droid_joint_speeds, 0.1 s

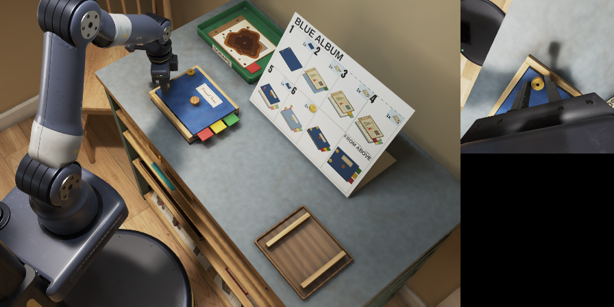R joints -3 40 90 0 51 -119, 512 25 65, 0 0 -100, 85 53 0, 32. Torso joints 518. Base. Camera -197 -645 1196, 45 29 -84, 52 -85 -1

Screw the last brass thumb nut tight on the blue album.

[-0.01, 0.01, -0.05, -0.02, 0.09, -2.23, 0.71, 0.000, 0.000, 0.000, 0.00]
